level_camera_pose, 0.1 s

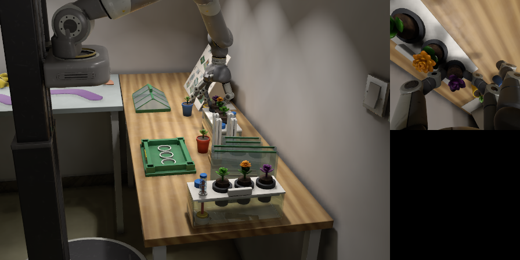R 101 605 1783, -3 100 5, -83 -5 55, 37, tips 0 -32 176, 30 100 173, 0 28 178, -30 100 174. Base. Camera 734, 1 38 93, 100 -2 0
R525651696497600505417495555037t500500500i500500500m500500500r500500500 B500500500

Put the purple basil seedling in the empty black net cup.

R525651696497600505417495555044t500497500m500503500
